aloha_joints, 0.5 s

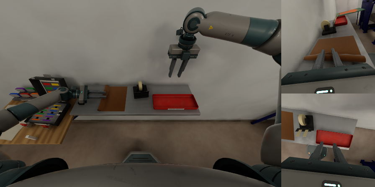R joints 101 42 -90 110 -80 94 -112, 561 -200 1143, 0 0 -100, 0 -100 0, 42. L joints 39 64 -63 89 145 -46 77, 585 290 915, 27 -88 -40, -96 -25 -11, 30. Torso joints 790. Base. Head 0 52. Camera 129 1 1509, 62 0 -78, 0 -100 0
[0.676, 1.118, -1.099, 1.553, 2.538, -0.799, 1.350, 0.23, 1.768, 0.729, -1.571, 1.917, -1.388, 1.646, -1.946, 0.33, 0.790, 0.000, 0.000, 0.000, 0.000, 0.900]

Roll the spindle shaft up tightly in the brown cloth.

[0.633, 1.021, -1.094, 1.596, 2.517, -0.694, 1.366, 0.23, 1.768, 0.727, -1.571, 1.914, -1.388, 1.646, -1.947, 0.33, 0.790, 0.000, 0.000, 0.000, -0.001, 0.900]
